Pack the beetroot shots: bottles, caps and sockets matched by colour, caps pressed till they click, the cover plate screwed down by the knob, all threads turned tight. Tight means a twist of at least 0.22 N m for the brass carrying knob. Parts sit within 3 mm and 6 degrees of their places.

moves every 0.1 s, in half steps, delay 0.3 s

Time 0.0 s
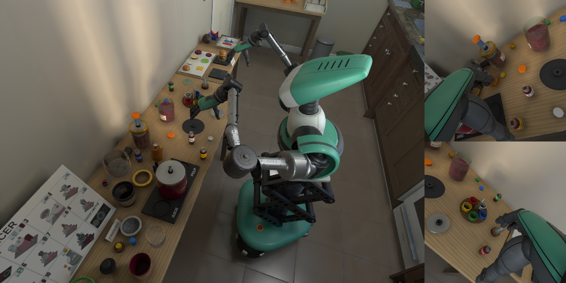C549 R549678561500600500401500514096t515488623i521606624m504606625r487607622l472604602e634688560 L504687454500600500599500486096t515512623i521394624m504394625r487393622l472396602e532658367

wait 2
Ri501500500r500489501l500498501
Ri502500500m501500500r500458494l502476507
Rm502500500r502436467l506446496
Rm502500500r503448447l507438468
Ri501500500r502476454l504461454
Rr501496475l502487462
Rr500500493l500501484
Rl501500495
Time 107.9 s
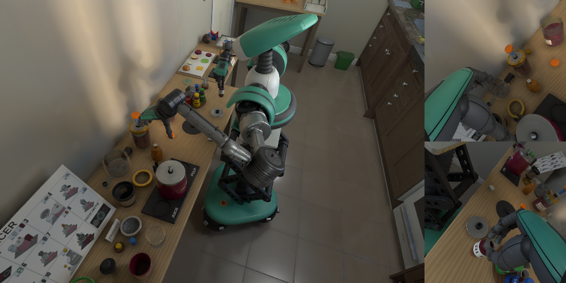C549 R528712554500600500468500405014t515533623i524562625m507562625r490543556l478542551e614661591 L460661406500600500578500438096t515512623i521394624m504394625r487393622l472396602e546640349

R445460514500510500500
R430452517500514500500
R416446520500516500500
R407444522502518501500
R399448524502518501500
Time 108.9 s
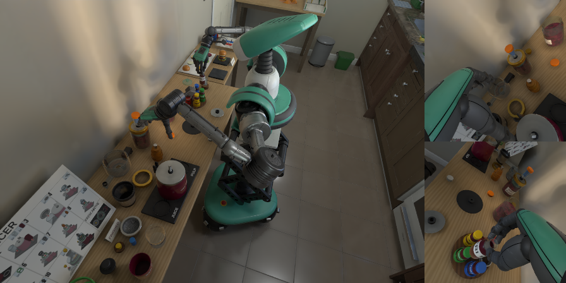C549 R494693562500600499448500414014t515533623i524562625m507562625r490543556l478542551e588649599 L460661406500600500578500438096t515512623i521394624m504394625r487393622l472396602e546640349

R462594513501508503500e462514497
R477588510501506503500e473514498
R489574506
R495552502
R500528500
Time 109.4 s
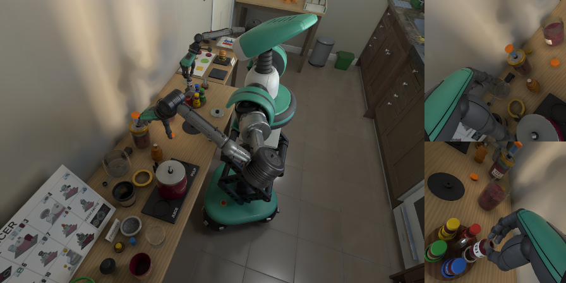C549 R476708566501600500439500421014t515533623i524562625m507562625r490543556l478542551e571646598 L460661406500600500578500438096t515512623i521394624m504394625r487393622l472396602e546640349

R500510500
hold
hold
R496502498
R493508495
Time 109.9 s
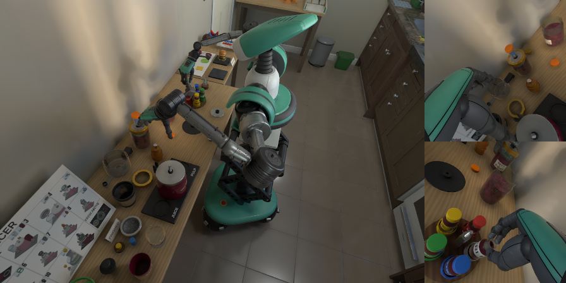C549 R475718566500600500438500421014t515533623i524562625m507562625r490543556l478542551e567649598 L460661406500600500578500438096t515512623i521394624m504394625r487393622l472396602e546640349

R495516496
R498522499
R502524501
R503524499
R500520500
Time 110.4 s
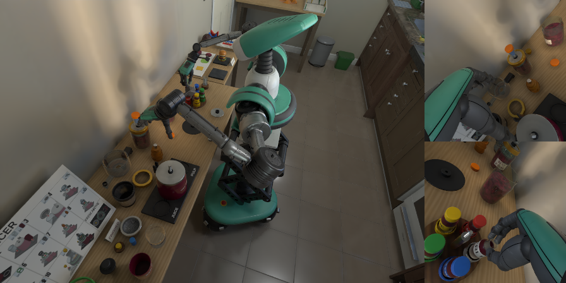C549 R474720566500600500438500421014t515533623i524562625m507562625r490543556l478542551e566650598 L460661405500600500578500438096t515512623i521394624m504394625r487393622l472396602e546640349

R500514500
R500506500
hold
hold
Rt501507499i499495499m500496499
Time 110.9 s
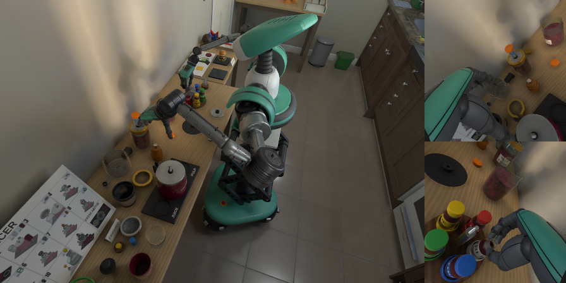C549 R474725566500600500438500421014t515533623i524562625m507562625r490543556l478542551e565652598 L460661406500600500578500438096t515512623i521394624m504394625r487393622l472396602e546640349

Rt500501500i500500501m500499500
Rt500499500i500501500m500501500
Rt500499500i500502500m500502500
Rt500499499i500503499m500503500
Rt500498500i500503500m500503500
Rt500493500i500506500m500507500r500499504l501498502
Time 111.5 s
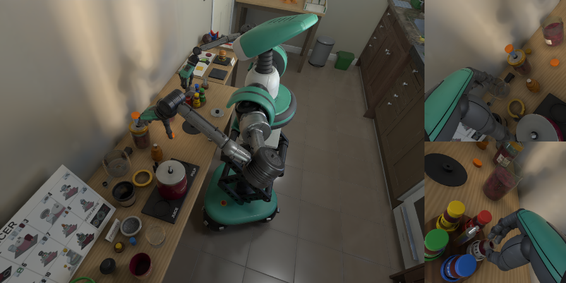C549 R474725566500600500438500421016t515531624i524563626m507562625r490543556l478542551e565652598 L460661405500600500578500438096t515512623i521394624m504394625r487393622l472396602e546640349

Rl501497503
Ri500504500r500498507l500498505
Rr500500504
R500490500r500501503l500500503
R500472500r500500502
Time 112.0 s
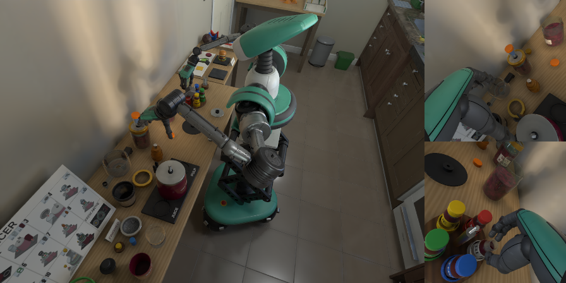C549 R474726566500600500438500421029t515525624i524569626m507569625r490542559l479540553e565652598 L460661405500600500578500438096t515512623i521394624m504394625r487393622l472396602e546640349

R504454491500498500500t500494501i500506500m500506501l501500502
R510444476500492500500e506478500
R518440456500486500500m500505500r500499501l500500502
R525440434500480500500r500499501
R533456419500474500500r500499501
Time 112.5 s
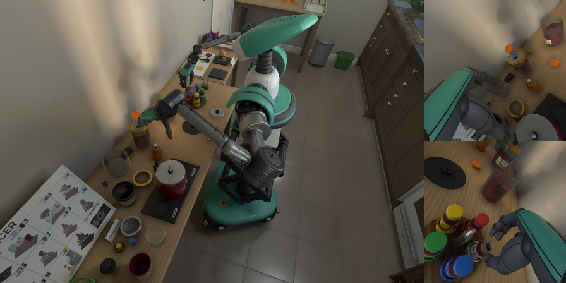C549 R474721565500600500439500421034t515522624i524571626m507571625r490541564l479539557e566651598 L460661406500600500578500438096t515512623i521394624m504394625r487393622l472396602e546640349

R537484409498470499500r500500501
R539510406498468499500
R539526406498468499500e472500495
R539532406500468500500e464498492
R539536406501470498500e457500489
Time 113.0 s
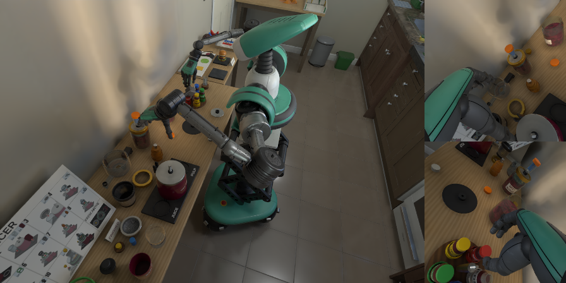C549 R481709548499600500455500411044t515517625i524576626m507576625r490540565l478539559e567647598 L460661405500600500578500438096t515512623i521394624m504394625r487393622l472396602e546640349

R540534404498470499500e449502483
R541536405498470499500e447504482
R541536406498468499500e442508478
R539532406498468499500e436508472
R539532406499470502500e431508463
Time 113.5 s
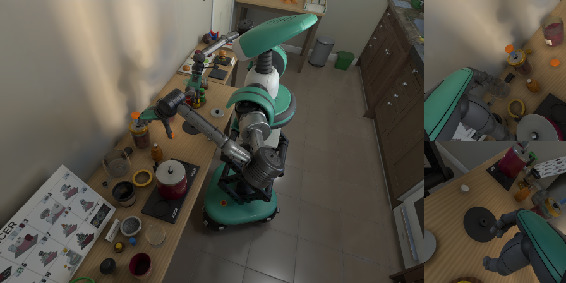C549 R491717523500600501481501402044t515517625i524576626m507576625r490541566l478539559e557646595 L460661406500600500578500438096t515512623i521394624m504394625r487393622l472396602e546640349

R541536406499470502500e429514458
R538534408497470501500e429520451
R538534408498470499500e427520442
R536532413500472500500e431518437
R535530421500474500500e439518438
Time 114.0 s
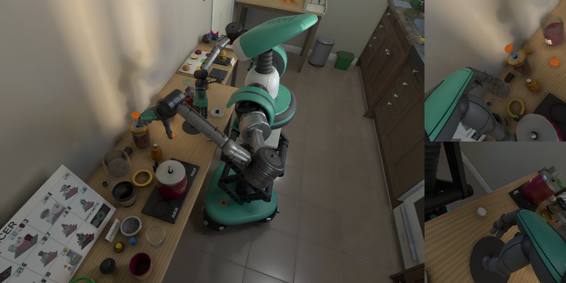C549 R501727499500600501510501400044t515517625i524576626m507576625r490541566l478539559e539649587 L460661405500600500578500438096t515512623i521394624m504394625r487393622l472396602e546640349

R526524437497480501500
R518524456497486501500
R511518474500492500500
R505510489500496500500
hold
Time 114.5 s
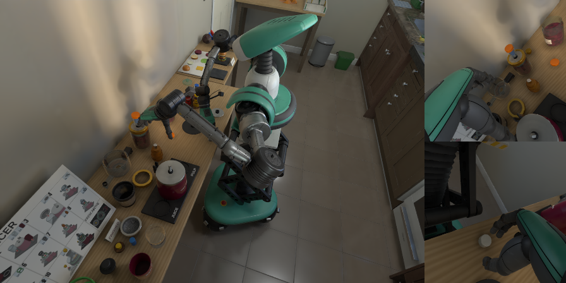C549 R510735477500600500533500406044t515517625i524576626m507576625r490541566l478539559e523654571 L460661405500600500578500438096t515512623i521394624m504394625r487393622l472396602e546640349

R499498502
hold
R499504502
R499514502
R499520502t501503499i500499500
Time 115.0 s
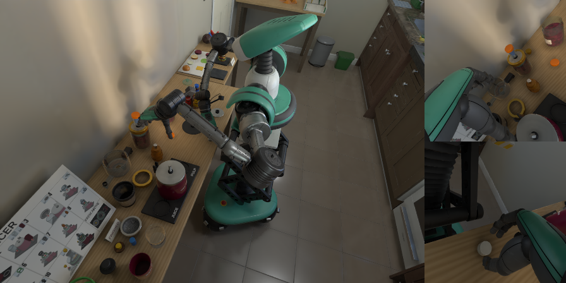C549 R511738474500600500537500407044t515517625i524576626m507576625r490541566l478539559e521656568 L460661405500600500578500438096t515512623i521394624m504394625r487393622l472396602e546640349

R499522502t501507499i500497500m500497500r500500499l501500499
R499522502t500503500m500498500r500500501l501500500
R502522501t500502500r500499500
R500516500t500506499i500496499m500497499r500500499l500500499
R500508500t500499500i500499500m500499500r499500500l500500501
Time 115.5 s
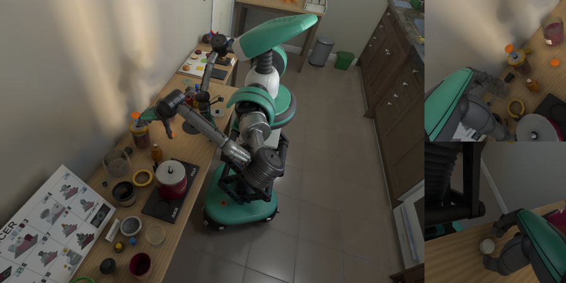C549 R511741474500600500537500407040t515520624i524575626m507576625r490541566l479539559e521658568 L460661405500600500578500438096t515512623i521394624m504394625r487393622l472396602e546640349

Rr500500501
Rr500500501l500500501
Rt500505500i500495500m500495500
Rt500512500i500489500m500489500
Rt500512500i500488500m500488500
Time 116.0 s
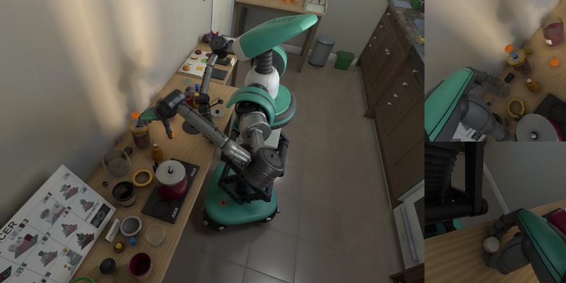C549 R511745474500600500537500407035t515523624i524572625m507573625r490540566l479539560e520660568 L460661405500600500578500438096t515512623i521394624m504394625r487393622l472396602e546640349

Rt500511500i500489500m500488500
Rt500503499i499499499m499500499
Rt501509497i499499498m499499498r500500498l500500498
Rt502514495i498498498m499498497r500500497l501500497
Rt502512496
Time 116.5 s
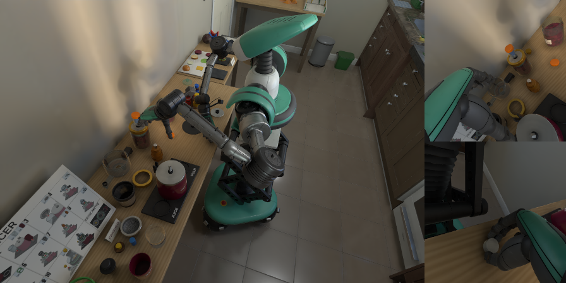C549 R511745474500600500537500407022t515527626i525563626m507565627r490540566l479539560e520660568 L460661405500600500578500438096t515512623i521394624m504394625r487393622l472396602e546640349

R500488500t501512497i499492499m500493498r500500497l501501497
R500470500i499491498r500500497e501478503
R497454507l500500498e506470511
R492448518500502500500i499493498r500500497l500500498e516470524
R485450541500504500500e531478541
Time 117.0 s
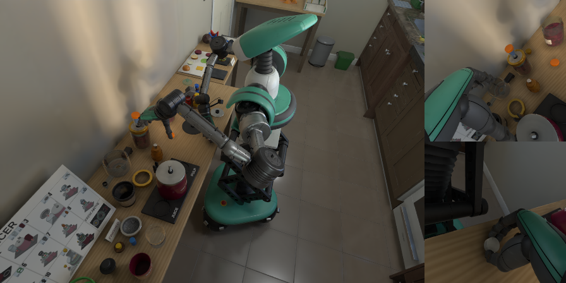C549 R511744474500600500537500407022t516529624i524566626m506567625r490540563l479539557e520660568 L460661405500600500578500438096t515512623i521394624m504394625r487393622l472396602e546640349

R473456567500508500500i499494498r500501497l500501498e545480553
R465464585500510500500e556486560
R461466594500510500500e561486557
R460466596501510498500r499501498l500501498e561490551
R460464596501510498500e560488544
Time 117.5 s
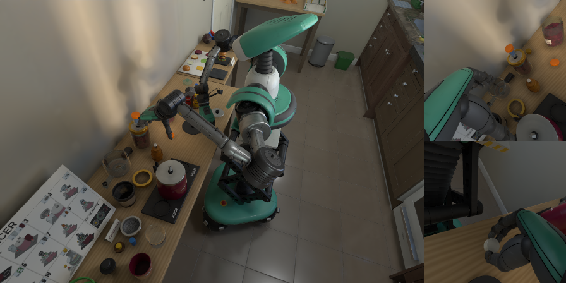C549 R508732482499600500534500406022t515528624i524564626m506565625r490540559l479540553e527653576 L460661405500600500578500438096t515512623i521394624m504394625r487393622l472396602e546640349

R460466596501510498500e553490535
R460468596503510499500r500502499
R459468595502510501500
R459466595502510501500
R460468596502510501500
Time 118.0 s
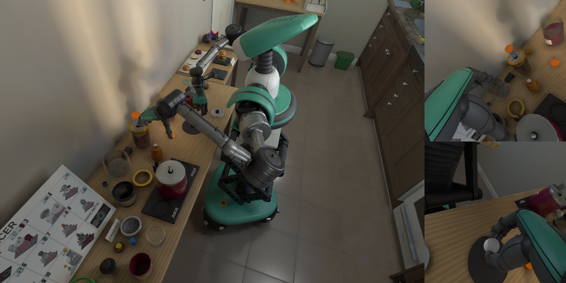C549 R498723507500600499525499403022t515528624i524564625m506565625r490541556l478541551e542650589 L460661405500600500578500438096t515512623i521394624m504394625r487393622l472396602e546640349

R460468596501510498500e524488510
R460470598501512498500
R458468597502512501500
R460480596502510501500
R460494596502510501500
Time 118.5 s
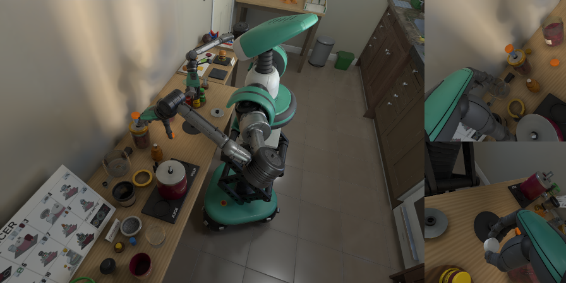C549 R488714532500600499516500401022t515528624i524564625m506565625r490543556l478541551e552649594 L460661406500600500578500438096t515512623i521394624m504394625r487393622l472396602e546640349

R464514589501510498500e489504495
R469532576503508499500
R477542555502506501500
R486542535
R492528518
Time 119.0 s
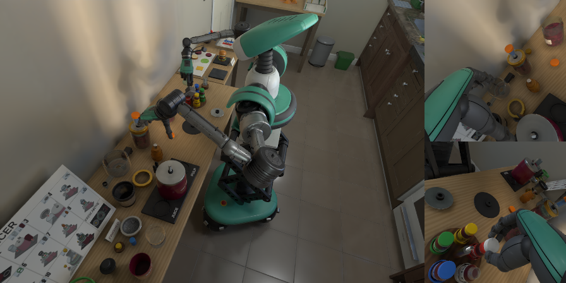C549 R478711557500600499506499400022t515528624i524564625m506565625r490543556l478541551e553649594 L460661406500600500578500438096t515512623i521394624m504394625r487393622l472396602e546640349

hold
R500502500
hold
hold
R503504499
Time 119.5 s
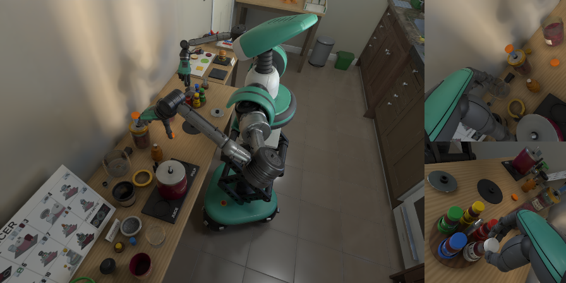C549 R474719566500600500503500400022t515528624i524564625m506565625r490543556l478541551e550653593 L460661406500600500578500438096t515512623i521394624m504394625r487393622l472396602e546640349

R504510500
R504514500t500513497
R502514501
R500512500
R500512500
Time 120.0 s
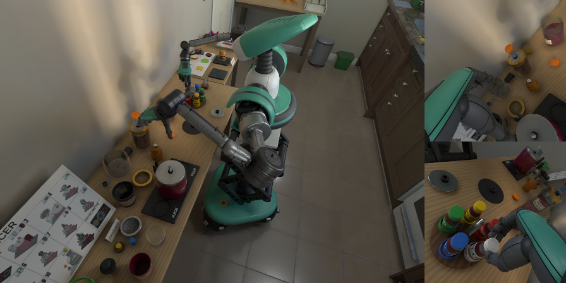C549 R474720566500600500503500400022t515528624i524564625m506565625r490543556l478541551e550653593 L460661406500600500578500438096t515512623i521394624m504394625r487393622l472396602e546640349

R501512498
R500512500
R500508500
hold
hold
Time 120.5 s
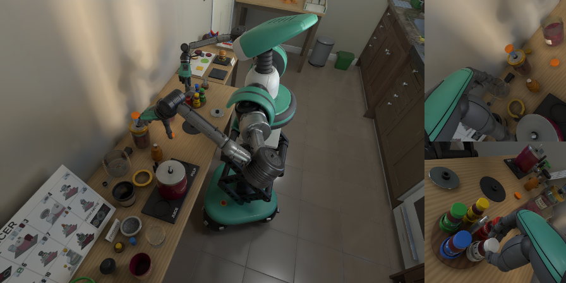C549 R475724566500600500503500400022t514528625i524564625m506565625r490543556l478541551e550654593 L460661406500600500578500438096t515512623i521394624m504394625r487393622l472396602e546640349

Rt500506499i499497500m500497499
Rt500501500i500500501m500500501
Rt500499500i500501500m500501500
Rt500499500i500502500m500502500
Rt500498499i500502499m500502499
Rt500497500i500503500m500503500
Rt500493500i500507500m500507500r500498504l500500502
Rt501495500m500505500r500499503l500499503
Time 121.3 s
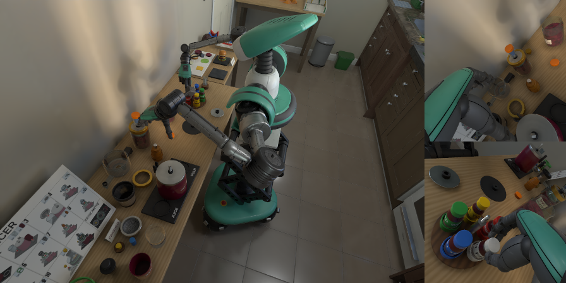C549 R474725566500600500503500400026t514526625i524566626m506567625r490543556l478541551e550655593 L460661405500600500578500438096t515512623i521394624m504394625r487393622l472396602e546640349

Rr500498507l501498506
hold
Rr500500504l500500503
Rr500500502l500500502
R500488500r500500502l500500502
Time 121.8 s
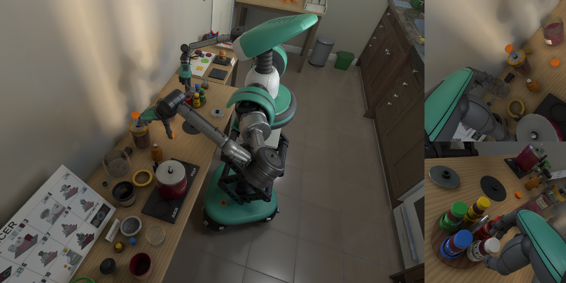C549 R475725566500600500503500400037t515521624i524573626m506573625r490541561l479540555e550655593 L460661405500600500578500438096t515512623i521394624m504394625r487393622l472396602e546640349

R500470500l501499502e504482502
R507460503500504500500t500506500i500493500m500494500r500499502
R523466507500510500500t500511500i500487500m500489500
R537480515500514500500t500512500i500486500m500488500
R548490520500518500500t500511500i500493499m500489500
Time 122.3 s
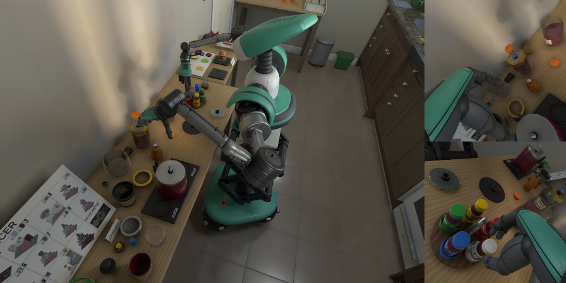C549 R474721566500600500503500400037t515520624i524573626m506573625r490541565l479539559e550654593 L460661406500600500578500438096t515512623i521394624m504394625r487393622l472396602e546640349

R550500521498518499500t500503500i500494499m500495500
R545506516498516499500t500503500m500496500
R530506510500512500500t500502499i499498500m500498499
R516504504t501513496i498494498m500493497r500501498l500501499
Rt500501500i499500500m500499500r500501500l500500501
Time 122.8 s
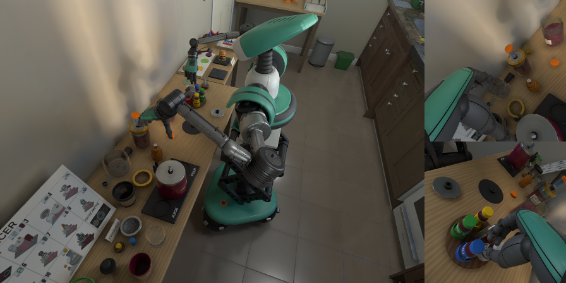C549 R485717570499600500489500401010t515534624i524558625m506559626r490540566l479539559e563652597 L460661406500600500578500438096t515512623i521394624m504394625r487393622l472396602e546640349

Rt501507498i500496499m500496499r500500499l500500499
Rt499495502i501503501m500503501r500500501l500500501
R500504500498500499500t500502500i500499500m500499500l500500499
R501512503494500500500t499496502i501503501m500503501r500500501l500500501
R501518503t500498501
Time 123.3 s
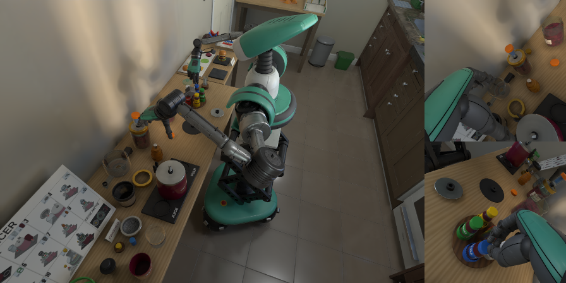C549 R488718571499600500485500401000t516541623i523554624m506554624r490541565l479539559e569652599 L460661405500600500578500438096t515512623i521394624m504394625r487393622l472396602e546640349

R500520500496500500500
R500518500
R500518500500500500500
R502522501
hold
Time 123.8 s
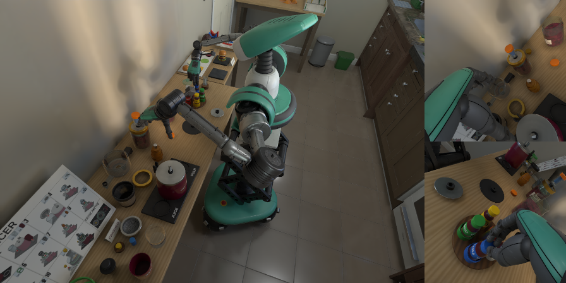C549 R488721571499600496485496401005t515537625i524556625m506557625r490540566l478539560e568653598 L460661406500600500578500438096t515512623i521394624m504394625r487393622l472396602e546640349

Ri500502501
Rt501502499
hold
R501522503t501503499i500503501m500501501
R501526503
R501530503
R501534503t501504499i500504501
R501536503i500504502
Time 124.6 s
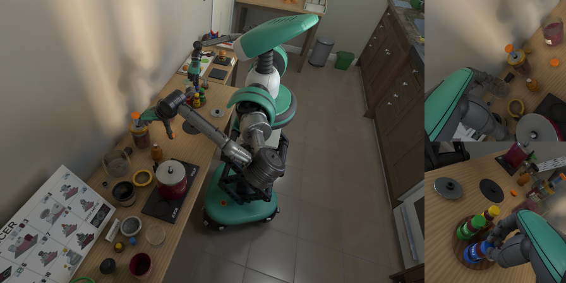C549 R488722571499600496485496401005t514535624i524555625m506556625r490540566l478539560e568654598 L460661405500600500578500438096t515512623i521394624m504394625r487393622l472396602e546640349

Rt502505499i500505502m501502501
Rt501505499i500502501m501500500
Rt502509498i500499500m500498499r500500498l500500498
Rt502512496i500498499m499496498r500500497l501500497
R500524504m499497499
R501500503t502511497r500500497l501501497e500490500
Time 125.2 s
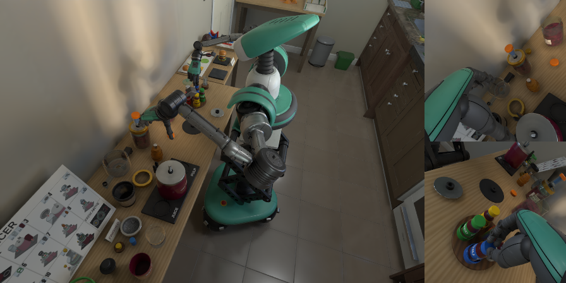C549 R488722570498600496485496401005t514535624i523555624m507556625r490540566l478539560e568654598 L461661405500600500578500438096t515512623i521394624m504394625r487393622l472396602e546640349

R507482494t502512497r500500497
R519474475t501510497i499497499m500499499l501500498
R534476460t499494502i500503502m501504502r500500504l500500502
R541486452
R536498461l500500502
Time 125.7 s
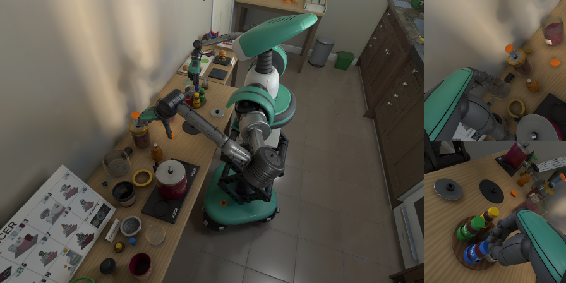C549 R488720570500600496485496401000t516544622i523554624m506553624r490540562l479540555e568653598 L460661406500600500578500438096t515512623i521394624m504394625r487393622l472396602e546640349

R524510473l500500502
R512516486
R505520493
R501516498l500500501
hold
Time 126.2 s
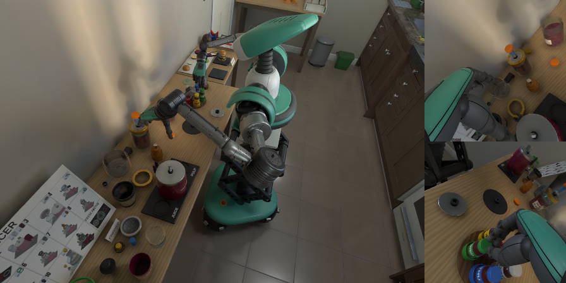C549 R497719560499600497485497401004t515537624i523557626m507556625r490540566l479540559e577653599 L460661406500600500578500438096t515512623i521394624m504394625r487393622l472396602e546640349

R500502500
R500500500
R499500502i501500499
R501504503
R501510503
R502516501
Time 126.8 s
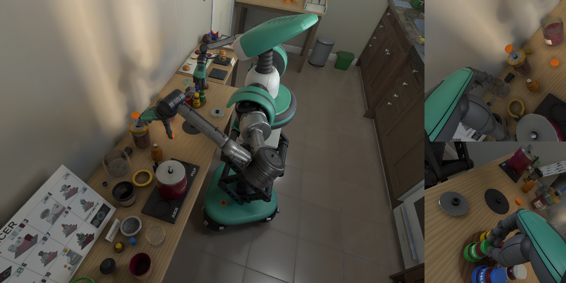C549 R497721560500600497486497401005t515537624i523557626m507556625r490540566l479540559e576653599 L460661405500600500578500438096t515512623i521394624m504394625r487393622l472396602e546640349

R502522501i500500501
R501528503
R501534503i499501501
R500538504t501502500i499502501m500502501
hold
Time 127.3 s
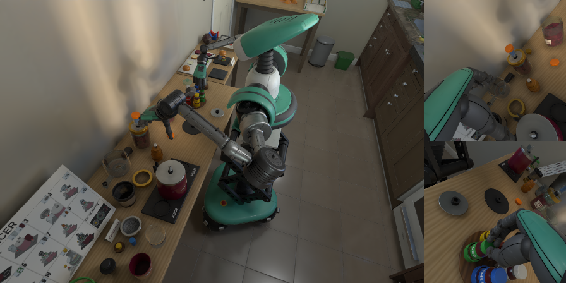C549 R497722560499600497485496401004t515536624i524555625m507556625r490540566l479540559e576653599 L461661405500600500578500438096t515512623i521394624m504394625r487393622l472396602e546640349

Ri500503501
Rt502503499i500504501m500503501
hold
R500534504t502503500i501504502m500503502
R500510504
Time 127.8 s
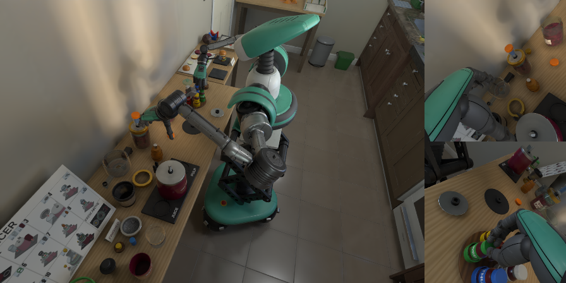C549 R497722560498600496486496401005t514536625i523555625m506555625r490540566l479540559e576654599 L461661405500600500578500438096t515512623i521394624m504394625r487393622l472396602e546640349

R497490501t502505499i500501501m500500501
R487478484t501507498i500499499m500498499r500500498l500500498
R478472465t500507497i499495498m500495498r500500497
R471480449t499497501i501500500m500501500r500500501l500500501
R468494446m500502501r500500502l500500501e455488494
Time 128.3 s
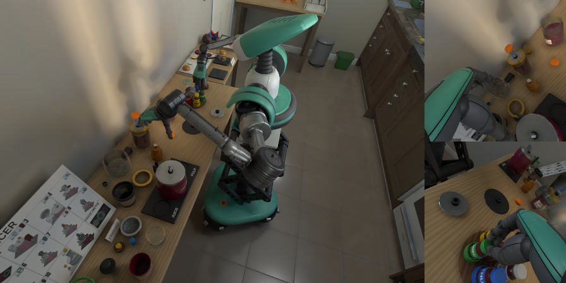C549 R496721560500600497485496401003t516539624i523557626m506557626r490540566l479540559e576654599 L460661406500600500578500438096t515512623i521394624m504394625r487393622l472396602e546640349

R474506457e466494494
R483512473i500501500l500500501e474500496
R494518489
R500522496
R500516500
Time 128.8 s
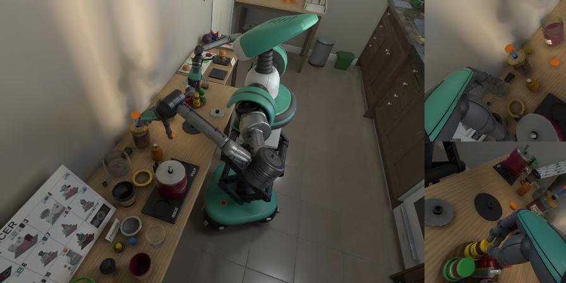C549 R490718548500600497486497401003t515538624i524556625m506557625r490540566l478540559e568652598 L460661405500600500578500438096t515512623i521394624m504394625r487393622l472396602e546640349

R500518500
R502522501
R502528501
R501534503
R502540505t501501499i500501501
